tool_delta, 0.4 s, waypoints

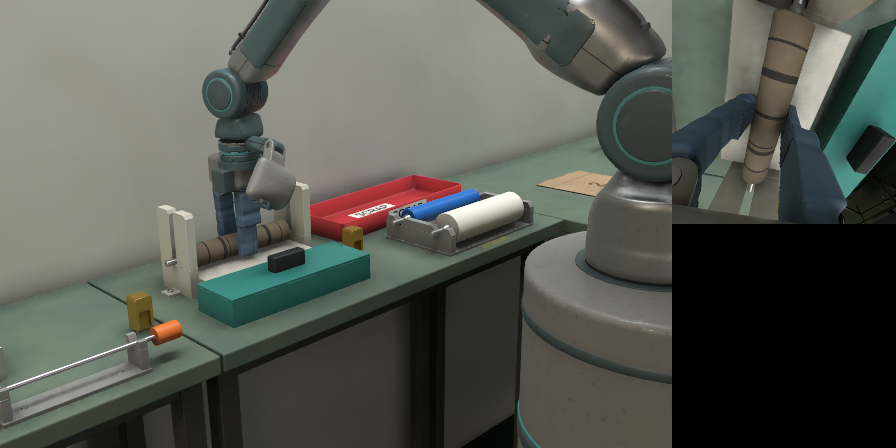R -156 408 1205, 0 100 0, 67 0 -74, 34. Base. Camera 454, -1 30 96, 100 3 0

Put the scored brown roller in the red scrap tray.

R500501471500500500488
